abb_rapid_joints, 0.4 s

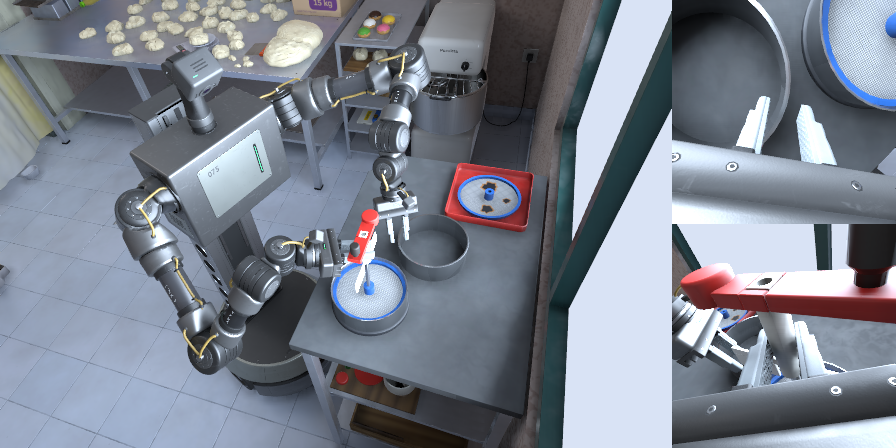R joints 50 15 -34 124 -59 -45 -96, 553 30 224, 62 75 -21, 77 -64 0, 23. L joints 111 39 -113 120 -57 -4 -50, 525 194 94, 29 -24 -93, -64 -77 0, 30. Torso joints 670. Camera 1002 -468 1066, -50 45 -74, 76 64 -11
T_ROB_R: MoveAbsJ [49.8,15.4,-33.8,123.5,-58.9,-45.1,-95.9], vmax, fine, tool0;
T_ROB_R: g_MoveTo 23.0;
T_ROB_L: MoveAbsJ [111.3,38.9,-112.6,119.9,-57.2,-4.2,-49.7], vmax, fine, tool0;
T_ROB_L: g_MoveTo 29.5;
Set_torso [670.0];

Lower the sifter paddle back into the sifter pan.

T_ROB_R: MoveAbsJ [47.1,15.3,-33.6,123.3,-56.4,-45.2,-100.0], vmax, fine, tool0;
T_ROB_R: g_MoveTo 11.0;
